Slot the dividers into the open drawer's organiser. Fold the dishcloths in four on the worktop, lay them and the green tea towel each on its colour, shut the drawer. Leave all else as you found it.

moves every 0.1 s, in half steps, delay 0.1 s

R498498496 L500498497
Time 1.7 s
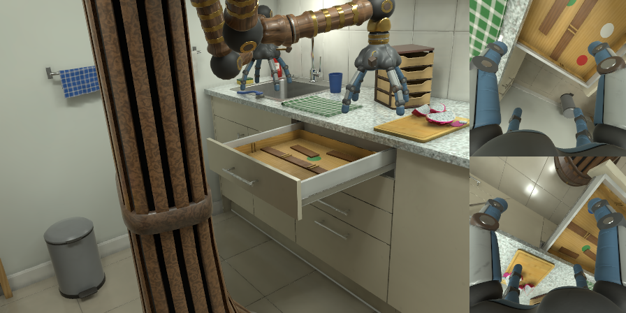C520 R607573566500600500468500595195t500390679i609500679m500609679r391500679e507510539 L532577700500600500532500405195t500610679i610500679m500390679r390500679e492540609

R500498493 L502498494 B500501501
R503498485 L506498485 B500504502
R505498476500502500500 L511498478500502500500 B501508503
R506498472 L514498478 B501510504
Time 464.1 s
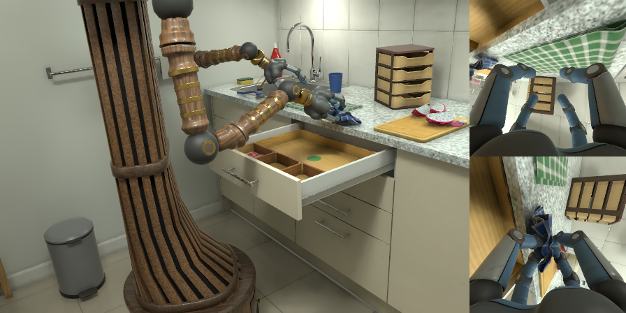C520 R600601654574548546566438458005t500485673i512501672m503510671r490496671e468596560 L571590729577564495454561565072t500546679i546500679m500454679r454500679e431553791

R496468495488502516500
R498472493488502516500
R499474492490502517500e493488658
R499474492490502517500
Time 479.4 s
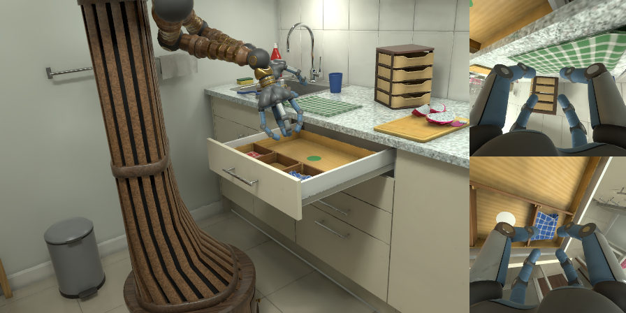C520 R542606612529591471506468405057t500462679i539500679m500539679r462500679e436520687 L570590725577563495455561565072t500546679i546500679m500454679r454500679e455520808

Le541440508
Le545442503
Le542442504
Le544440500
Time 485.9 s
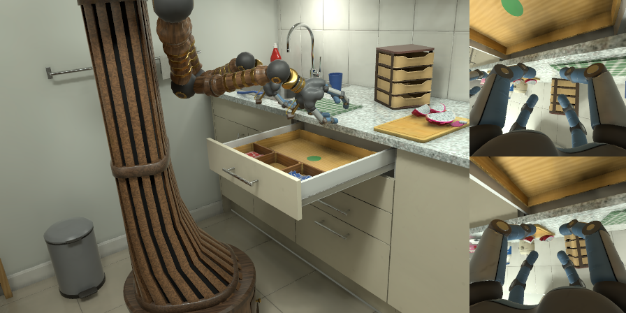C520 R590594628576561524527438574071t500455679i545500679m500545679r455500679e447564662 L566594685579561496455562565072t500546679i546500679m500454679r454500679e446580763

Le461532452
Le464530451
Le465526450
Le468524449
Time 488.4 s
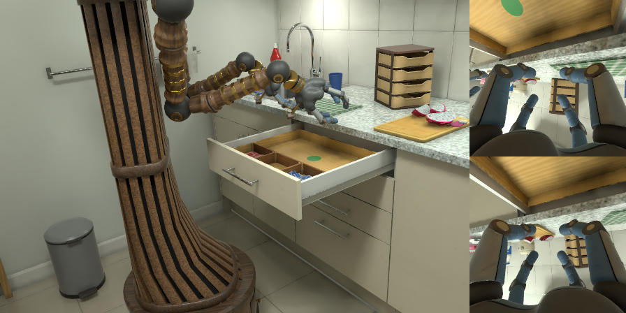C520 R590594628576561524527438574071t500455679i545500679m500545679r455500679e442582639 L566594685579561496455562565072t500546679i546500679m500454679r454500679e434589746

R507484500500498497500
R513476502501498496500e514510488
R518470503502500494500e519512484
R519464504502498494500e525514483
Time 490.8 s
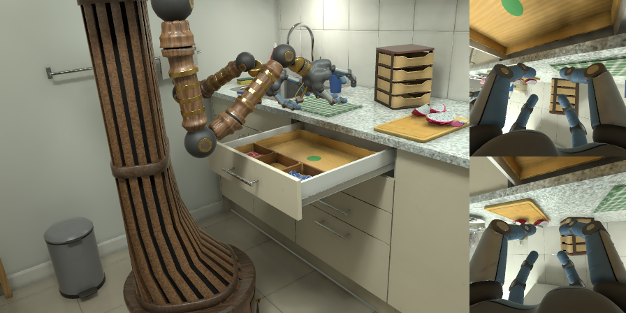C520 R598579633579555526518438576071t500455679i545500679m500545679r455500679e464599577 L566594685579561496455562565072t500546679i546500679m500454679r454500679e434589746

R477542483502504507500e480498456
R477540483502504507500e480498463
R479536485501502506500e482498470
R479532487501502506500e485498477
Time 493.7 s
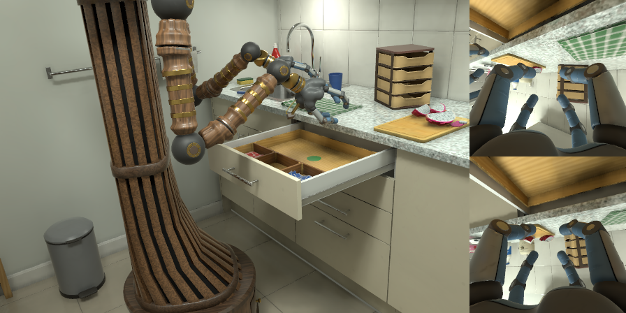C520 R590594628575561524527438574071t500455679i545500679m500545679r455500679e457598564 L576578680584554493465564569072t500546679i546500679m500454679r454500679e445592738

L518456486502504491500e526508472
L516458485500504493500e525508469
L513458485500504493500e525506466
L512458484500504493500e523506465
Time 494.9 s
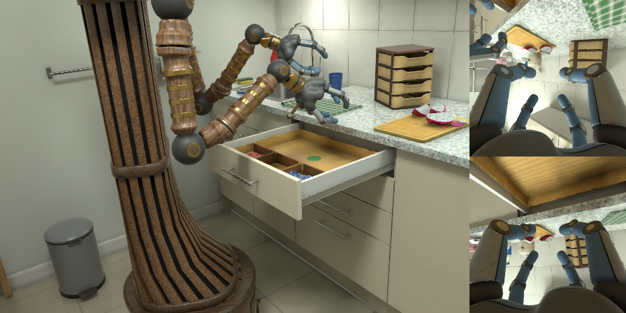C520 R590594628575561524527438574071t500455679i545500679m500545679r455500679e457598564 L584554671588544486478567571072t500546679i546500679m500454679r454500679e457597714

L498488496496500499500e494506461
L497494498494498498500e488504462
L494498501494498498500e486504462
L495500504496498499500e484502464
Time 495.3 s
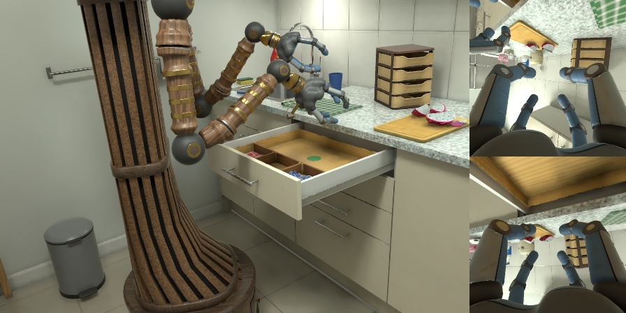C520 R590593628575561524527438574071t500455679i545500679m500545679r455500679e457598564 L585552670589543484479570569072t500546679i546500679m500454679r454500679e455598703

L492504504494498501500
L491508506494496501500
L490514507496496502500e482502477
L488518506496496505500e482502487
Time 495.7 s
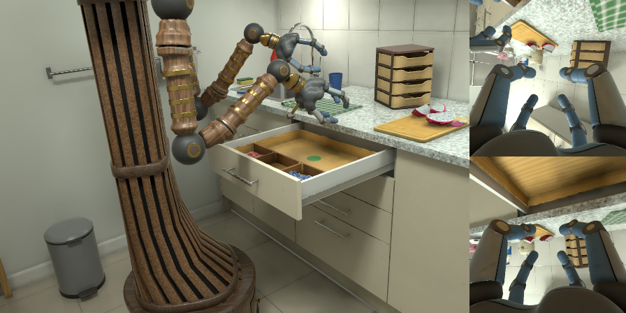C520 R590593628575561524527438574071t500455679i545500679m500545679r455500679e457597564 L584553671589543483477572566072t500546679i546500679m500454679r454500679e451598697

L485520507496498505500e479500485
L485522511498498503500e475500484
L485524511499498504500e475500487
L483524510498498506500e477498491
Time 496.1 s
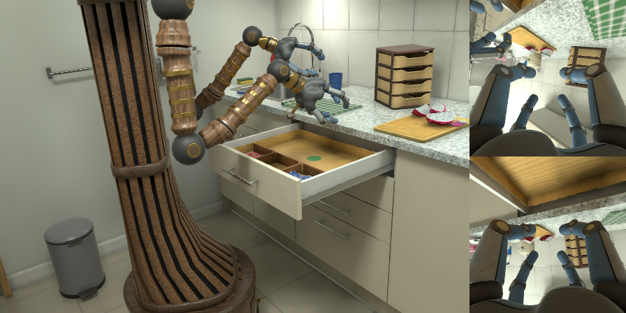C520 R590594628575561524527438574071t500455679i545500679m500545679r455500679e457598564 L581558673588545484474573564072t500546679i546500679m500454679r454500679e446599693

L482526511500496507500e476498492
L482528511501498506500e475500494
L482528511501498506500e474500495
L482526511501498506500e477500498
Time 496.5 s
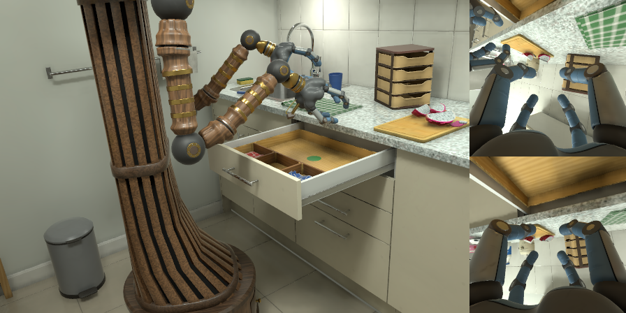C520 R590593628575561524527438574071t500455679i545500679m500545679r455500679e457597564 L578564675586549485470572563072t500546679i546500679m500454679r454500679e439598690

L481526513501498506500e478500499
L481526513501498506500e479500502
L483524513502498504500e480498503
L483522513504500505500e482498501
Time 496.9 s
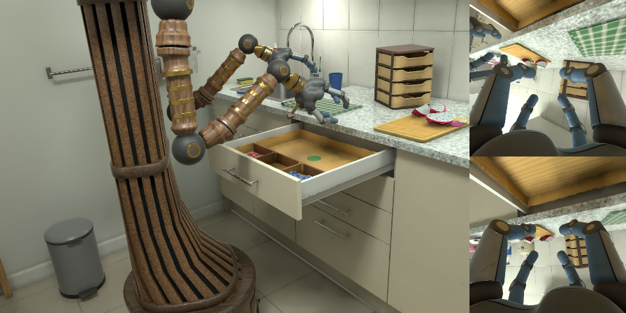C520 R590593628575561524527438574071t500455679i545500679m500545679r455500679e457598564 L574571678584553487466570563072t500546679i546500679m500454679r454500679e432598690

L483520513504500505500e486498502
L485518511502498504500e485498504
L487516508e486498505
L488512509500500503500e490498503
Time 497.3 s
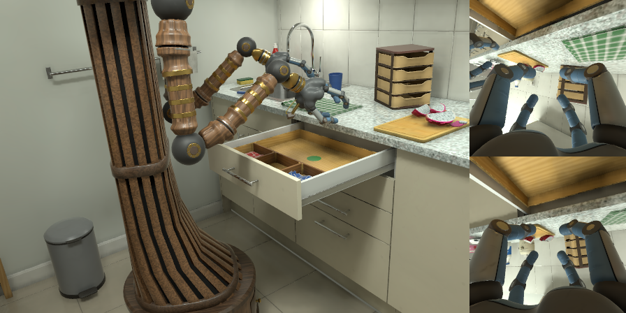C520 R590593628575561524527438574071t500455679i545500679m500545679r455500679e457598564 L571575680582555488464568564072t500546679i546500679m500454679r454500679e429598690

L490510507502500504500e495500504
L492508507e495500504
L494506505e495500504
L493504502
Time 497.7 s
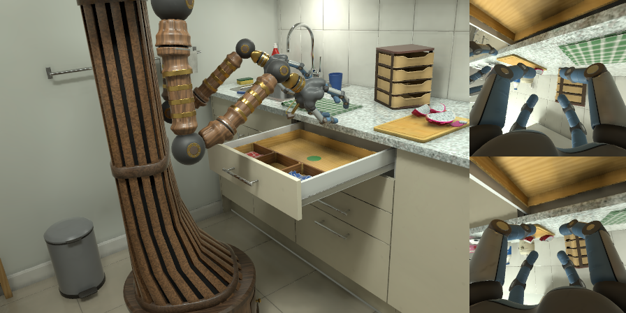C520 R590593628575561524527438574071t500455679i545500679m500545679r455500679e457598564 L569578682581557489462566565072t500546679i546500679m500454679r454500679e426597691

hold
hold
hold
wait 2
L498500503
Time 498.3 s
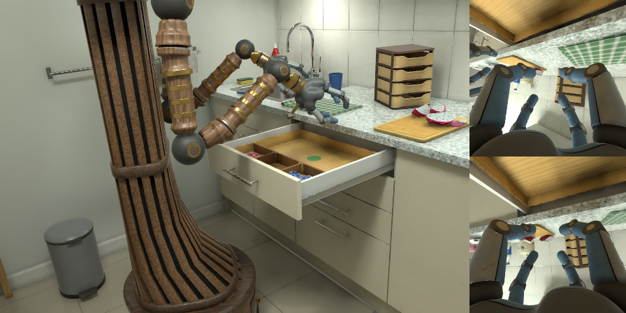C520 R590593628575561524527438574071t500455679i545500679m500545679r455500679e457598564 L569578682581557489462566565072t500546679i546500679m500454679r454500679e426597691

hold
L498498503
hold
hold
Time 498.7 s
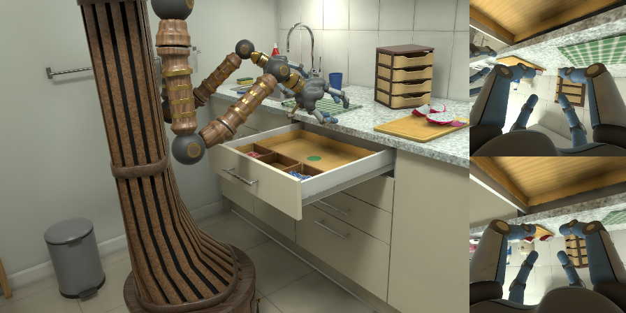C520 R590593628575561524527438574071t500455679i545500679m500545679r455500679e457598564 L569578683581557489462566565072t500546679i546500679m500454679r454500679e425597691

hold
B500501503
B501504510
B501507519
L498500503500500500500 B502510528
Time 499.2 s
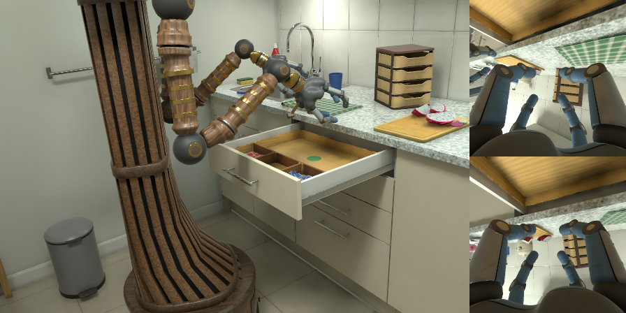C520 R591593632575561526525438574071t500455679i545500679m500545679r455500679e458598565 L568578686581557491461566564072t500546679i546500679m500454679r454500679e425597691

B502514536
L498500503 B503517544
B503519551
B503521557
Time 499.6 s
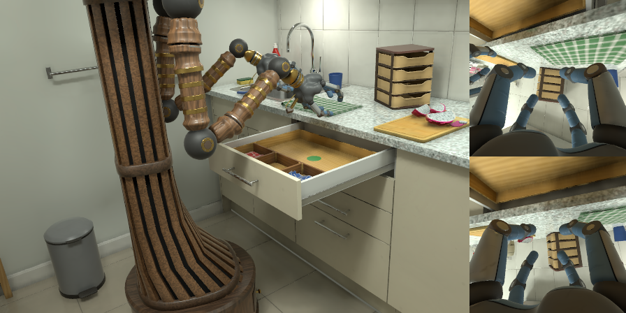C520 R590593658571561534516438577071t500455679i545500679m500545679r455500679e466598574 L561579709582557501453566559072t500546679i546500679m500454679r454500679e420597696

B503524563
B503526568
B503527573
B503528577
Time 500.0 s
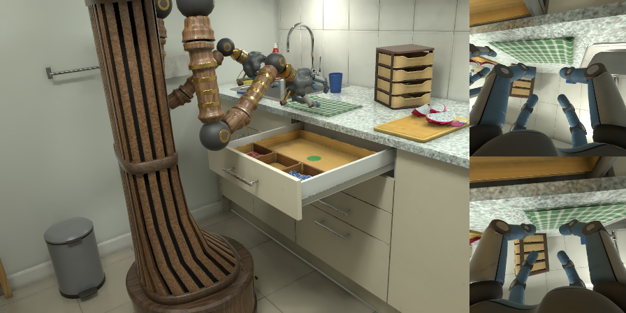C520 R583594700563561548501438579071t500455679i545500679m500545679r455500679e477598593 L545579744580557517443566549072t500546679i546500679m500454679r454500679e409597704

B503529579
B503530580
B503531581
B503531582
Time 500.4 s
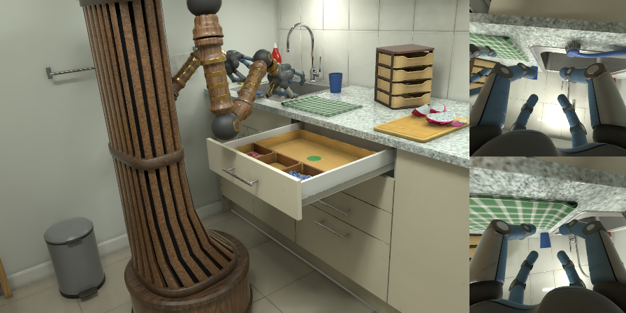C520 R563594748550561561482438576071t500455679i545500679m500545679r455500679e486598618 L515579782574557535433566533072t500546679i546500679m500454679r454500679e393597709

B504530580
B504529578
B503528575
B503526571
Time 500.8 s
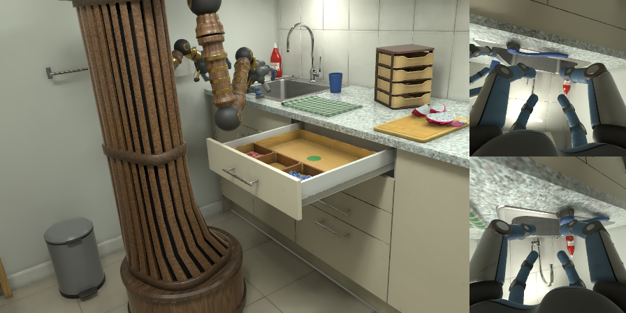C520 R528594795532561572462438569071t500455679i545500679m500545679r455500679e488598652 L472579815562557554426566514072t500546679i546500679m500454679r454500679e372597712

B503524566
B503523561
B503521555
B502518548
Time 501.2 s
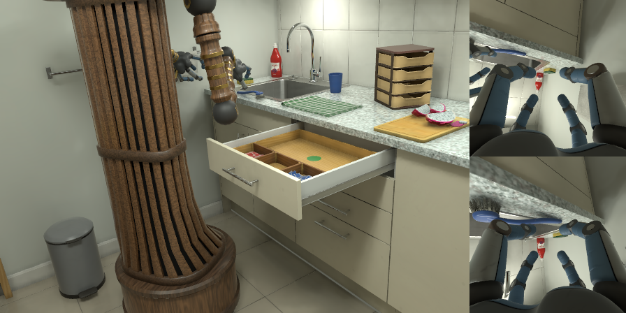C520 R500593818519561577451438561071t500455679i545500679m500545679r455500679e486598669 L441579828552557564425566501072t500546679i546500679m500454679r454500679e362597710

B502515540
B502512533
B502509525
B501505516
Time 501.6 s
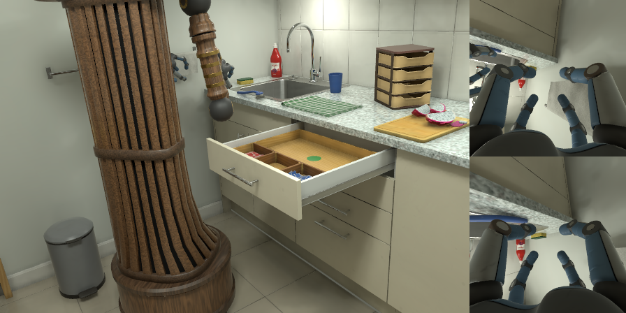C520 R478593831510561578444438555071t500455679i545500679m500545679r455500679e481598683 L419579834544557569425566493072t500546679i546500679m500454679r454500679e353597708

hold
hold
hold
hold
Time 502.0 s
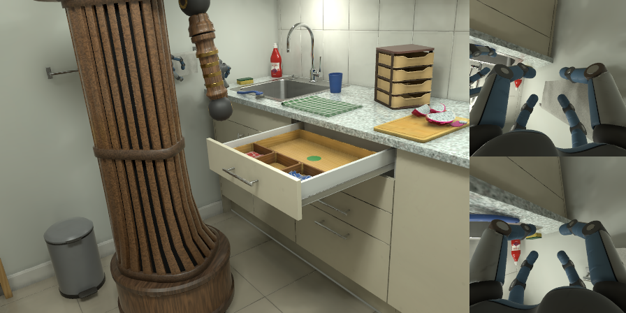C520 R475593833508561579443438554071t500455679i545500679m500545679r455500679e480598685 L416579835543557570425566491072t500546679i546500679m500454679r454500679e351597707

hold
hold
hold
R498498499503500500500 L498500496503500500500
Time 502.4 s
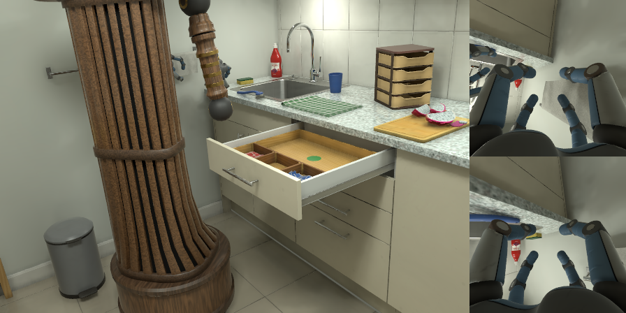C520 R475593833508561579443438554071t500455679i545500679m500545679r455500679e480598685 L416579835542557570425566491072t500546679i546500679m500454679r454500679e351597707

R496498499506498499500 L498502496506500499500
R493498500508496499500 L496504495508500499500
R490498503508496499500 L496508495511498495500
R489498505511496498500 L496510495514498495500
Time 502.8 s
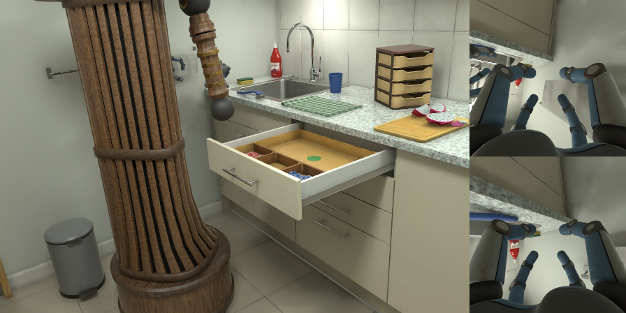C520 R474593834507557582441436550071t500455679i545500679m500545679r455500679e483597683 L416580835543553573427568495072t500546679i546500679m500454679r454500679e351596701

R486498505514496498500 L494512495516500495500e483486448
R486498505517494497500 L494512495519500494500e480484446
R484498508520492497500 L492514494521498495500e481480441
R483500510522492497500 L493514492522498494500
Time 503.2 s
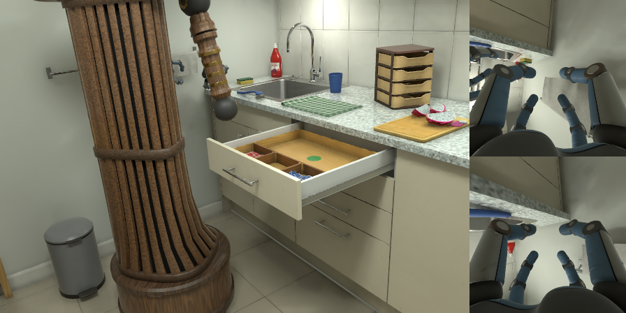C520 R471593835505549587439433541071t500455679i545500679m500545679r455500679e486596679 L415582835544543579429570502072t500546679i546500679m500454679r454500679e348593692

R482500511522492497500 L492516494525498493500
R480498510522492497500 L492516494525498493500
R481498513522492497500 L492516494523498492500
R481500513521492498500 L492516497523498492500
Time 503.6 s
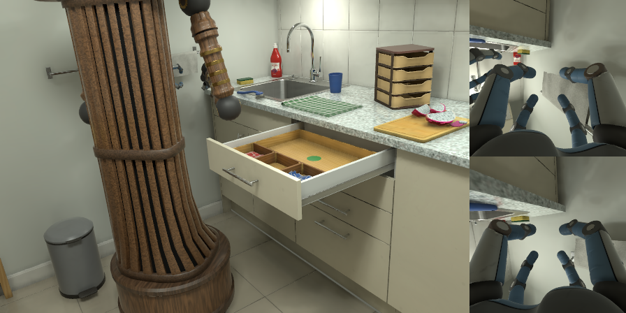C520 R467592839500532595434429524071t500455679i545500679m500545679r455500679e489594674 L413585834545524586433572515072t500546679i546500679m500454679r454500679e342588679

R481502513521494498500 L492516497525498493500
R481502513522492497500 L492514497525498493500
R479500515522492497500 L492514497525498493500
R481500516522492497500 L494514498525498493500
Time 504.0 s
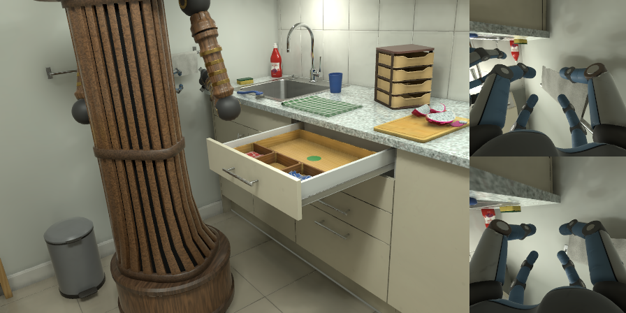C520 R463592842496518598432428511071t500454679i545500679m500545679r455500679e489594673 L412588834545508589436572526072t500546679i546500679m500454679r454500679e337586676

R481500516522492497500 L494514498524496495500
R481502516520494497500 L493514500524496495500
R483502513517496500500 L496512499520496497500
R485502511515498503500 L494510501516494499500
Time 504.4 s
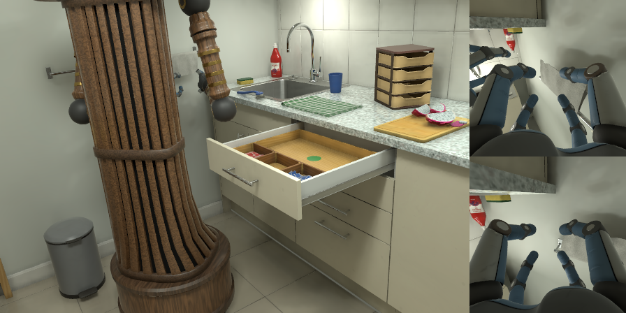C520 R459592846492503600430429496071t500454679i545500679m500545679r455500679e484595674 L411590834543490590438569537072t500546679i546500679m500454679r454500679e334587678

R486502509513500502500 L493508502514494498500
R488500509510500503500 L494506501511496498500
R491500506508500503500 L496506502508496499500
R491500506508500503500 L496504502508496499500
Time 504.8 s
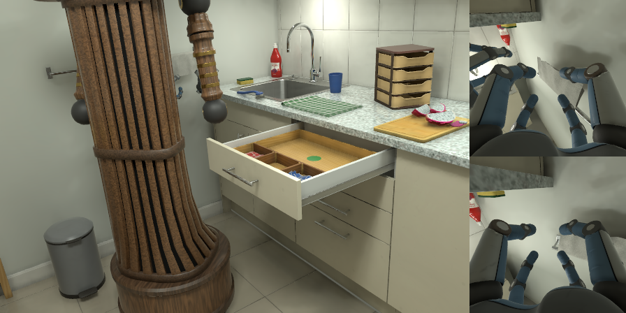C520 R456592849491493599432428489071t500454679i545500679m500545679r455500679e475597675 L409592834539481590437566541072t500546679i546500679m500454679r454500679e336587679

R491500506508502503500 L496504502507496500500
R491502506508502503500 L496504502507496500500
R491498506508500503500 L496504502508498499500
R490500507508500503500 L496504502508498499500
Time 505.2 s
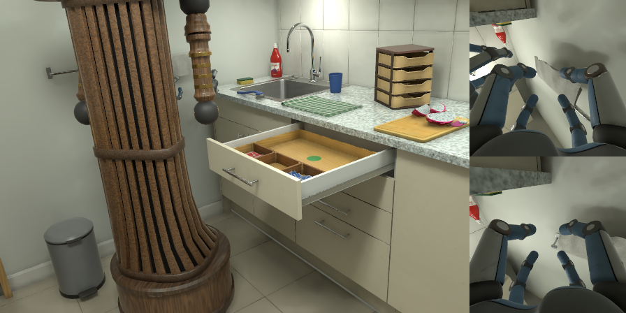C520 R455592850492487599433427486071t500454679i545500679m500545679r455500679e465598677 L408593835536476590436564543072t500546679i546500679m500454679r454500679e338588680

R488502509508502503500 L496506502510496500500
R490502510509502504500 L495504504510496500500
R488500509509500504500 L495506504510496500500
R487502511511502505500 L494506505511494498500
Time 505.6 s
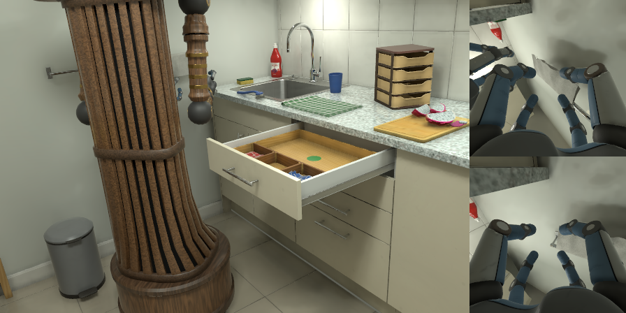C520 R452593853493480598435426481071t500454679i545500679m500545679r455500679e457598680 L407594837534468589435560546072t500546679i546500679m500454679r454500679e340590683

R483502517515502506500 L491508508516492499500
R479504522518502509500 L489508515521492498500
R477504525520504510500 L489506515523492499500
R478504526520504510500 L491504513522490501500
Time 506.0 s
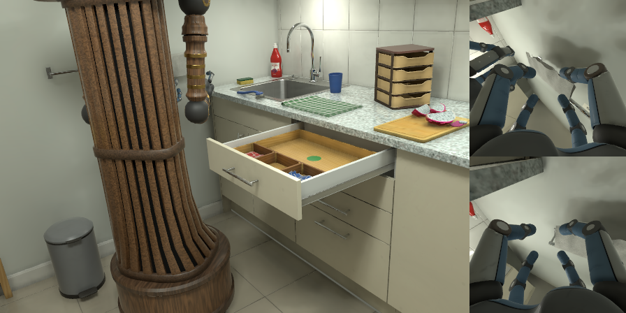C520 R449593857496469595439426473071t500454679i545500679m500545679r455500679e454598686 L405595839529457586433555550072t500546679i546500679m500454679r454500679e343592688

R479504525520502510500 L491502513517486507500
R481504523520500510500 L492500511512484511500
R483502523520496510500 L489498512511482513500
R482500524517492510500 L489498512511482513500
